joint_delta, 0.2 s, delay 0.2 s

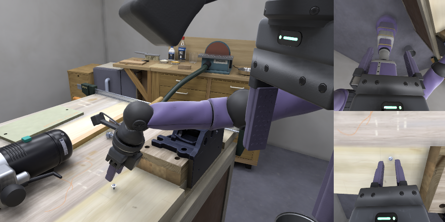R joints 44 40 -27 58 33 -71 37, 456 -383 955, 32 -24 -92, -61 -79 0, 24. L joints 103 11 -70 88 -79 112 -99, 328 -14 1221, 0 0 -100, 0 -100 0, 68. Torso joints 479. Camera 442 103 1313, -21 -90 -38, -98 21 3

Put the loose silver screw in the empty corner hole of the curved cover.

R512487496455495527485500 L500500500499500500499500
